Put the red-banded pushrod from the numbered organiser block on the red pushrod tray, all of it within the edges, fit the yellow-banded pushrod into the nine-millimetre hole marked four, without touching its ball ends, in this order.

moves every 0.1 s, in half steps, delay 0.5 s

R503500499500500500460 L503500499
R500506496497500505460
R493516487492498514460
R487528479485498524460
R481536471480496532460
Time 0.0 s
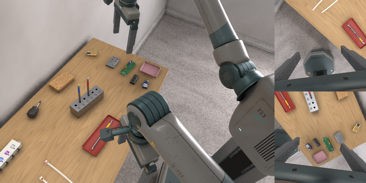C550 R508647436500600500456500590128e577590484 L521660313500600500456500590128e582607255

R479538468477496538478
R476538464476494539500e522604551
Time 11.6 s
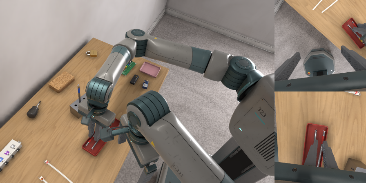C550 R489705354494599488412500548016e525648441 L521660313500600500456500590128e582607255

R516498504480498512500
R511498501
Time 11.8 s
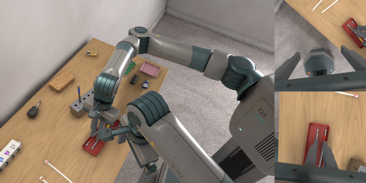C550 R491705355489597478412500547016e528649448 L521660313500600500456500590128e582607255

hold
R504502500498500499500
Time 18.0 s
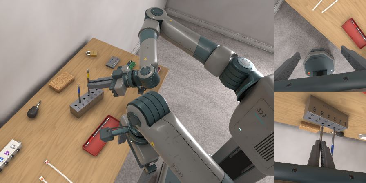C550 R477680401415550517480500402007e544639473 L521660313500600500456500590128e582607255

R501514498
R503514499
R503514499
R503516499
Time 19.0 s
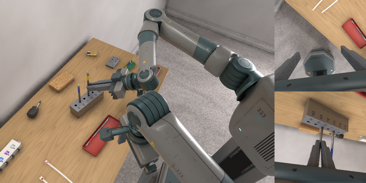C550 R477684400415550518480500402007e543640472 L521660313500600500456500590128e582607255

R503514499
R503514499
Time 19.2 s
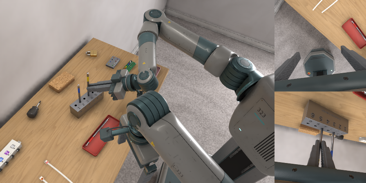C550 R477685400415550518480500402007e543641472 L521660313500600500456500590128e582607255

R503514499
R503516499
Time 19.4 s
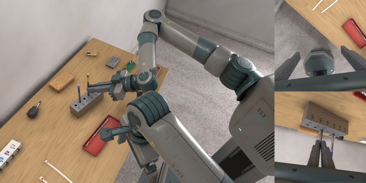C550 R477686400415550518480500402007e543641472 L521660313500600500456501590128e582607255

R503516499
R503516499
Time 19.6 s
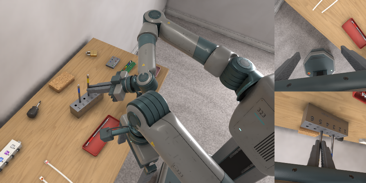C550 R477687400415550518480500402007e543642472 L521660313500600500456501590128e582607255

R503514499
R503514499
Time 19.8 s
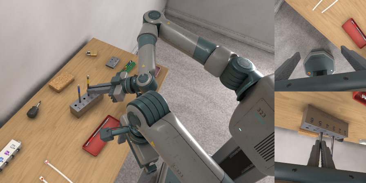C550 R477688400415550518480500402007e543642472 L521660313500600500456500590128e582607255

R503512499
hold
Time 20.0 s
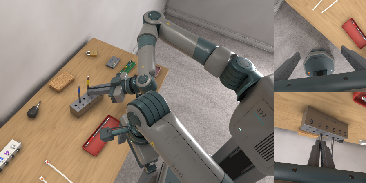C550 R477690400415550518480500402007e543643472 L521660313500600500456500590128e582607255

hold
hold
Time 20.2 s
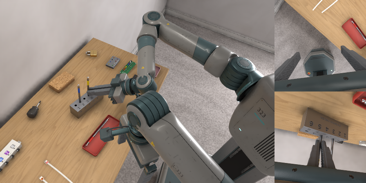C550 R477691400415550518480500402007e543643471 L521660313500600500456500590128e582607255

R503500499500500500500
hold
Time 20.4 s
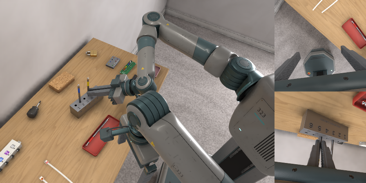C550 R477692400415550518480500402007e543644471 L521660313500600500456501590128e582607255

hold
hold
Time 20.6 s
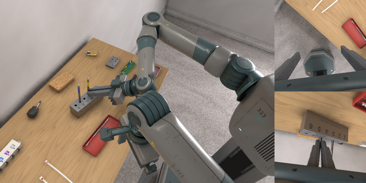C550 R477693400415550518480500402007e543644471 L521660313500600500456500590128e582607255

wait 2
R503502499500500500523
hold
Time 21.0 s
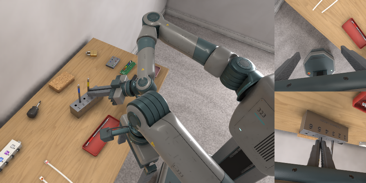C550 R477693400415549518480500402007e543644471 L521660313500600500456501590128e582607255

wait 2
R508498498
R531492494
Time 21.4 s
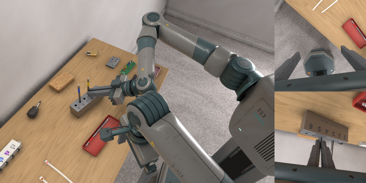C550 R477693400415550518480500402007e543644471 L521660313500600500456501590128e582607255

R551478490
R556440490
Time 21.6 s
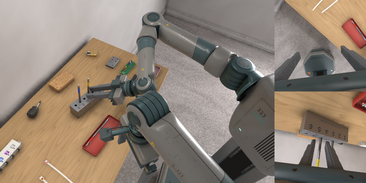C550 R477693400415550518480500402030e543644471 L521660313500600500456500590128e582607255

R543404492
R528378495
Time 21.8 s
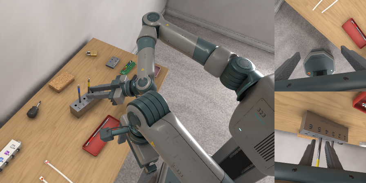C550 R477693400415550518480500402030e543644471 L521660313500600500456501590128e582607255

R520374497
R515392497
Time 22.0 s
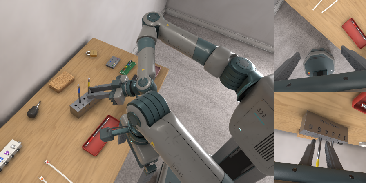C550 R478693400415550518480500402030e543644471 L521660313500600500456501590128e582607255

R513418498
R508452498
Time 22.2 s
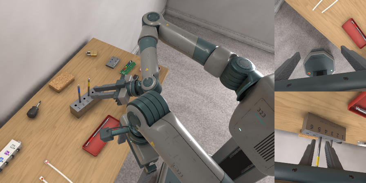C550 R483690399415550518480500402030e543643471 L521660313500600500456501590128e582607255

hold
R503492499
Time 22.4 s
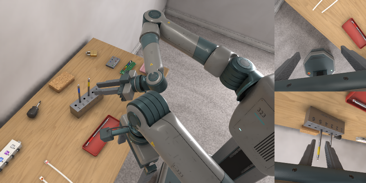C550 R486680399415550518480500402030e543640471 L521660313500600500456501590128e582607255

R503498499500500500500
hold
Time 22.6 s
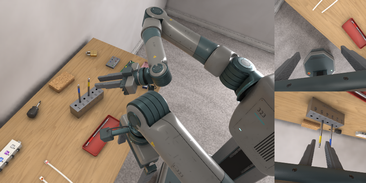C550 R487670399415550517480500402030e543637471 L521660313500600500456501590128e582607255

R503500499
hold
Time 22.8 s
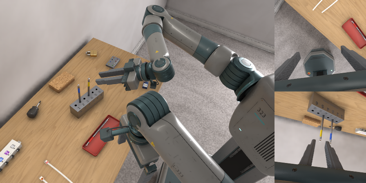C550 R487665398415550518480500402030e543635471 L521660313500600500456501590128e582607255

hold
hold
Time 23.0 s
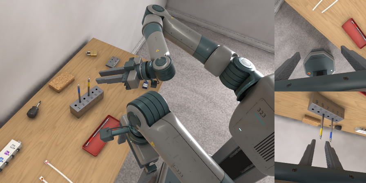C550 R487664398415550518480500402030e543635471 L521660313500600500456501590128e582607255

hold
hold
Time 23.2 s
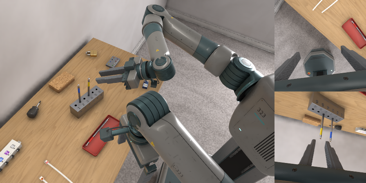C550 R487664398415550518480500402030e543634471 L521660313500600500456501590128e582607255

hold
hold
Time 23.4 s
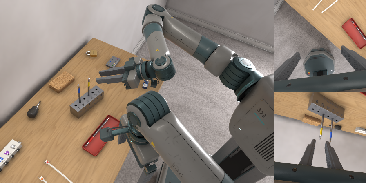C550 R487664398415550518480500402030e543634471 L521660313500600500456501590128e582607255

hold
hold
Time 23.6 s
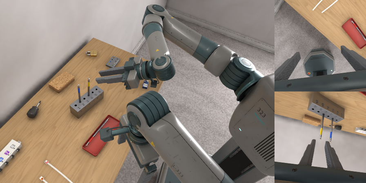C550 R487664398415550518480500402030e543634471 L521660313500600500456501590128e582607255

hold
hold
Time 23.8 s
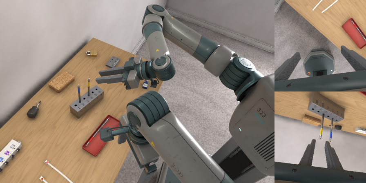C550 R487664398415550518480500402030e543634471 L521660313500600500456500590128e582607255

done
